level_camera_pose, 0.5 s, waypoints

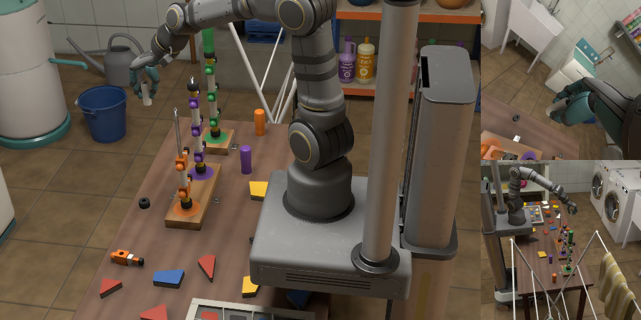R -246 740 1309, -2 100 -4, -92 0 39, 12, tips 12 27 104, 20 51 105, 5 51 105. Base. Camera 1069, -3 58 81, 100 4 0
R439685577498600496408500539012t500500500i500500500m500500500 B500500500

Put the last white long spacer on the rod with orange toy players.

R454677565500600498400500508000t501509498i499495498m500495498
